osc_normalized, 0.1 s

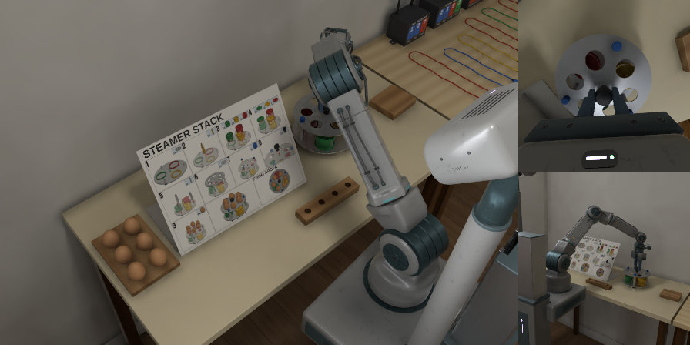R 539 -312 117, 0 0 -100, -49 -87 0, 30. Base. Camera -162 700 1187, 46 -48 -75, -72 -70 0

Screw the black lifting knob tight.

[0.000, -0.004, 0.000, -0.005, -0.004, -0.002, 0.24, 0.000, 0.000, 0.000]
